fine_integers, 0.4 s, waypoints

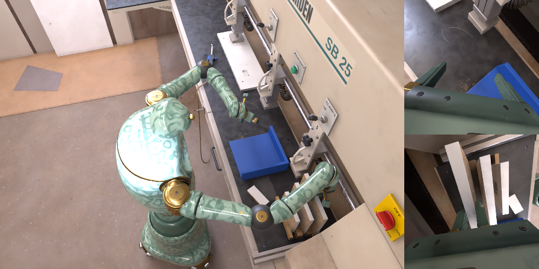R 609 -312 1102, 3 0 -100, -100 4 -3, 18. L 495 219 1035, 43 37 -82, 64 -77 0, 110. Base. Camera 69 -764 2379, 10 57 -82, 97 -23 -4
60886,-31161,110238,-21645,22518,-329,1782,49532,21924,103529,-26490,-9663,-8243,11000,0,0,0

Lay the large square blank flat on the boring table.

53888,-30803,123634,-19550,20390,-4344,0,49559,21922,103506,-26491,-9662,-8240,11000,2,10,2
